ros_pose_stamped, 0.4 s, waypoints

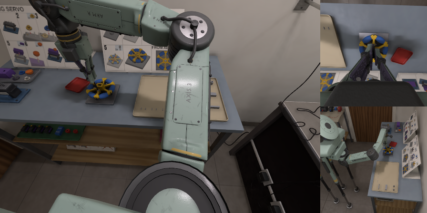R 585 374 140, 0 0 -100, -18 98 0, 4. Base. Camera 230 16 489, 60 13 -79, 21 -98 0
pose: {position: {x: 0.5853, y: 0.3745, z: 0.1396}, orientation: {x: -0.090, y: 0.996, z: -0.002, w: 0.001}}
gripper: {position: 0.0037}
base: {forward: 0.0000, left: 0.0000, turn_left: 0.000}

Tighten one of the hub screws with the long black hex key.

pose: {position: {x: 0.5869, y: 0.3805, z: 0.1396}, orientation: {x: 0.372, y: 0.928, z: -0.002, w: 0.000}}
gripper: {position: 0.0000}
base: {forward: 0.0000, left: 0.0001, turn_left: 0.000}
